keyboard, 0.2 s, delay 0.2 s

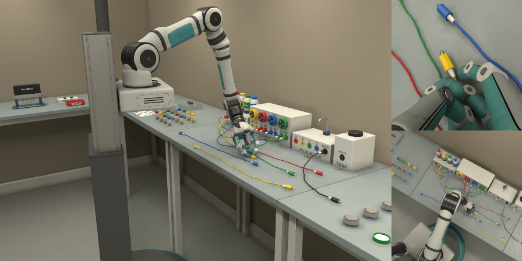R 222 566 1601, 24 77 -59, -29 64 71, 20, tips 0 30 90, 15 -5 147, -3 -9 128, 7 -13 110, -15 -5 147. Base. Camera 578, -1 27 96, 100 3 0

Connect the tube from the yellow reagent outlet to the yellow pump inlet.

> d1 z3 thumb 0 1 2
